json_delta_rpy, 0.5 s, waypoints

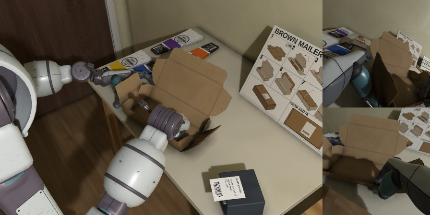R 522 -93 827, -16 37 -91, 99 5 -16, 0, tips 19 44 153, 27 61 153, 6 66 152. L 575 160 832, 11 -87 -49, -99 -13 0, 119, tips 21 43 131, 29 -158 132, 6 -159 133. Base. Camera 26 -799 1762, 42 61 -67, 79 -61 -7

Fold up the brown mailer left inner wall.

{"right": {"position": {"x": -2.2, "y": 1.3, "z": -9.7}, "rotation": {"roll": 0.0, "pitch": 0.9, "yaw": -0.1}, "thumb": {"thumb_x": 5.1, "thumb_y": 24.6, "thumb_z": -9.3}, "index": {"index_x": 1.2, "index_y": -14.1, "index_z": -6.4}, "middle": {"middle_x": 0.8, "middle_y": -5.9, "middle_z": -2.2}}, "left": {"position": {"x": 3.6, "y": -20.5, "z": -3.7}, "rotation": {"roll": 0.1, "pitch": 0.0, "yaw": 0.2}, "thumb": {"thumb_x": 1.0, "thumb_y": -1.6, "thumb_z": 0.6}, "index": {"index_x": 1.1, "index_y": 0.8, "index_z": -0.2}, "middle": {"middle_x": 0.0, "middle_y": 0.0, "middle_z": 0.1}}, "base": {"forward": -0.1, "left": 0.0, "turn_left": 0.0}}
